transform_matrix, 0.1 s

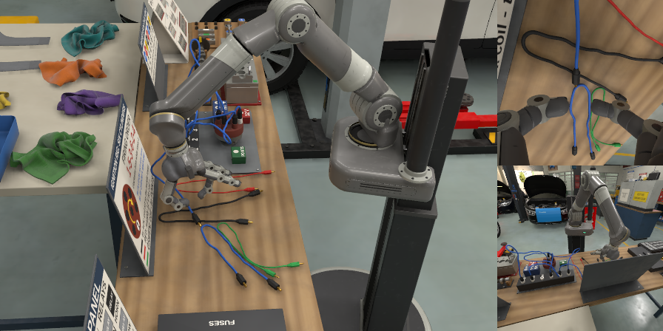R 526 248 86, -22 -5 -97, -76 -61 20, 28, tips 0 -27 158, 30 125 157, 0 24 160, -30 125 157. Base. Camera 198 1501 1171, 11 -79 -60, -99 -17 3
matrix: 0.609 -0.762 -0.221 0.526 -0.787 -0.614 -0.050 0.248 -0.098 0.204 -0.974 0.086; gripper: 0.028; thumb: 0.000 -0.027 0.158; index: 0.030 0.125 0.157; middle: 0.000 0.024 0.160; ring: -0.030 0.125 0.157
base: 0.000 0.000 0.000

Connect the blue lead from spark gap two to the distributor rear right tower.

matrix: 0.575 -0.762 -0.299 0.528 -0.786 -0.615 0.056 0.245 -0.227 0.203 -0.953 0.066; gripper: 0.027; thumb: 0.000 -0.026 0.157; index: 0.030 0.125 0.156; ring: -0.030 0.125 0.156
